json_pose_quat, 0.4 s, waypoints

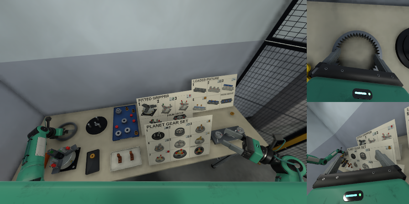R 364 -340 330, 61 79 -10, 69 -58 -43, 110. L 552 690 22, 53 1 -85, 0 -100 -1, 106. Base. Camera 132 1 832, 67 0 -75, 0 -100 0
{"right": {"position": [0.364, -0.340, 0.330], "rotation": [0.423, -0.720, -0.173, -0.522], "gripper": 0.110}, "left": {"position": [0.552, 0.690, 0.022], "rotation": [0.003, -0.961, -0.001, -0.277], "gripper": 0.106}, "base": [0.000, 0.000, 0.000]}

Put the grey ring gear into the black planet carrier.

{"right": {"position": [0.364, -0.339, 0.330], "rotation": [0.423, -0.720, -0.173, -0.523]}, "left": {"position": [0.556, 0.675, 0.079], "gripper": 0.110}}
